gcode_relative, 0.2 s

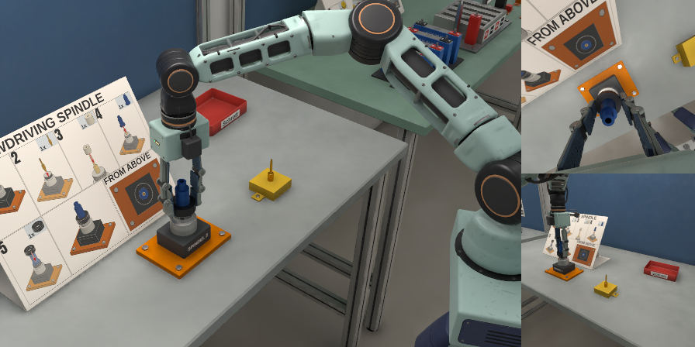R 623 -42 121, 0 1 -100, -64 -77 -1, 50. Camera 259 983 977, 16 -79 -59, -97 -22 3

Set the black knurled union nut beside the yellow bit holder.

G91 G1 X0.2 Y0.3 Z3.1 A-0.1 B0.1 C2.5 S40.7
